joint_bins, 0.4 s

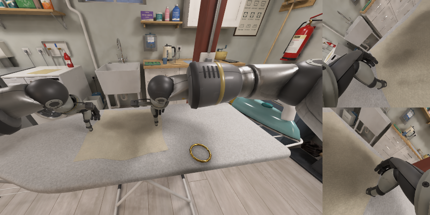R joints 140 31 -101 108 -119 77 -95, 726 -41 910, 0 0 -100, 100 -3 0, 53, tips 12 7 105, 18 72 105, 3 72 105, -10 73 102, -23 74 91. L joints 130 58 -88 112 62 -71 57, 732 212 910, -1 0 -100, -100 3 1, 53, tips 13 -6 105, 18 -72 105, 3 -72 105, -10 -72 102, -23 -74 92. Torso joints 97. Camera 356 -13 1200, 84 -12 -53, -14 -99 0

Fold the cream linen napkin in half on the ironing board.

122 127 125 127 121 125 131 167 128 128 128 128 128 128 128 128 128 128 128 128 128 128 128 121 128 126 127 121 133 130 168 128 128 128 128 128 128 128 128 128 128 128 128 128 128 128 128
